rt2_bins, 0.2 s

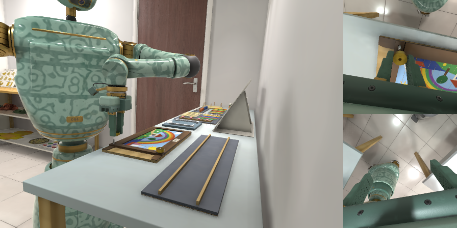R 529 -355 324, 0 0 -100, 0 -100 0, 110. L 369 112 60, 0 0 -100, -62 78 0, 25. Base. Camera 1039 -57 240, -86 48 -16, 48 87 5

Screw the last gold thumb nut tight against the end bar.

0 128 128 128 128 128 128 0 126 125 122 128 128 128 217 128 128 128
